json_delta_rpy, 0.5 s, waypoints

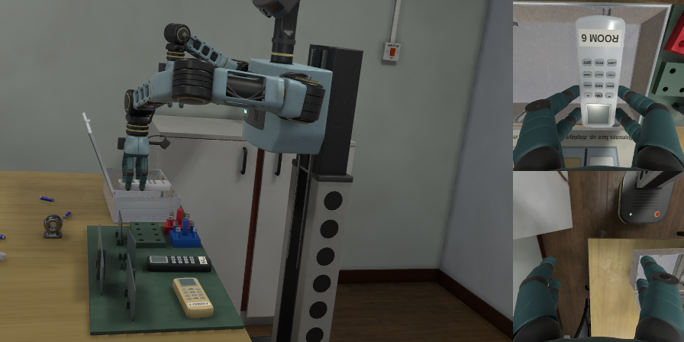R 272 -420 272, 0 0 -100, 0 100 0, 112, tips 19 -66 131, 19 66 131, -19 66 131, -19 -66 131. L 430 -29 91, 1 1 -100, -4 100 1, 44, tips 19 30 131, 19 -30 131, -19 -30 131, -19 30 131. Base. Camera 617 1567 525, -31 -92 -23, -95 29 10

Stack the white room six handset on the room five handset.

{"right": {"position": {"x": 0.1, "y": -0.2, "z": -0.1}, "thumb": {"thumb_x": 0.0, "thumb_y": 0.1, "thumb_z": 0.0}, "index": {"index_x": 0.0, "index_y": -0.1, "index_z": 0.0}, "middle": {"middle_x": 0.0, "middle_y": -0.1, "middle_z": 0.0}, "ring": {"ring_x": 0.0, "ring_y": 0.1, "ring_z": 0.0}}, "left": {"position": {"x": 0.3, "y": 0.5, "z": -27.7}, "rotation": {"roll": -0.5, "pitch": -0.3, "yaw": 0.0}, "grip": 0.26, "thumb": {"thumb_x": 0.0, "thumb_y": -16.7, "thumb_z": -4.2}, "index": {"index_x": 0.0, "index_y": 26.9, "index_z": -8.7}, "middle": {"middle_x": 0.0, "middle_y": 27.6, "middle_z": -8.7}, "ring": {"ring_x": 0.0, "ring_y": -27.2, "ring_z": -8.5}}, "base": {"forward": 0.0, "left": -0.1, "turn_left": 0.0}}
